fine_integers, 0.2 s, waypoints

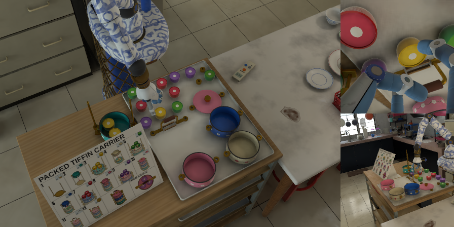R 446 -68 66, 16 14 -98, 73 65 22, 55, tips 0 29 102, 34 19 147, -34 20 147. Base. Camera 1308 -419 1419, -49 25 -84, 46 89 -1
44598,-6822,6567,12352,27715,2990,5539,0,2883,10207,3410,1929,14670,-3369,1981,14706,0,0,0

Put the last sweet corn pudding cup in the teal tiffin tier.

44627,-6747,6115,12337,27684,3005,5539,0,2872,10214,3363,1893,14708,-3386,1997,14706,-3,5,1
